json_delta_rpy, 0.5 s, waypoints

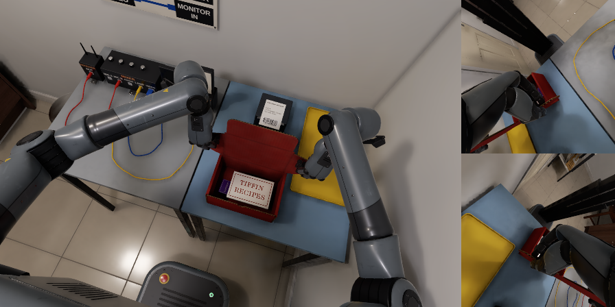R 575 -288 210, 41 22 -88, -91 12 -39, 3, tips 17 35 124, 24 55 125, 6 55 125, -13 55 121. L 570 21 209, 41 -22 -88, 91 15 39, 4, tips 17 -33 124, 24 -54 125, 6 -54 125, -13 -52 122. Base. Camera 196 -134 950, 41 9 -91, 30 -95 4

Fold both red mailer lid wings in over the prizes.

{"right": {"position": {"x": -31.0, "y": 13.5, "z": -0.3}, "rotation": {"roll": 0.9, "pitch": 2.6, "yaw": -36.0}, "grip": 0.00, "thumb": {"thumb_x": 1.9, "thumb_y": 19.6, "thumb_z": -7.9}, "index": {"index_x": -1.1, "index_y": -9.2, "index_z": -4.3}, "middle": {"middle_x": 0.0, "middle_y": -4.0, "middle_z": -2.1}, "ring": {"ring_x": 0.0, "ring_y": -1.7, "ring_z": -1.0}}, "left": {"position": {"x": -31.0, "y": -13.0, "z": -0.4}, "rotation": {"roll": -0.8, "pitch": 3.1, "yaw": 36.3}, "grip": 0.00, "thumb": {"thumb_x": 1.9, "thumb_y": -22.3, "thumb_z": -8.0}, "index": {"index_x": -0.1, "index_y": 8.1, "index_z": -4.2}, "middle": {"middle_x": 0.0, "middle_y": 7.6, "middle_z": -4.1}, "ring": {"ring_x": 0.0, "ring_y": 4.0, "ring_z": -2.1}}, "base": {"forward": -0.1, "left": 0.0, "turn_left": 0.0}}
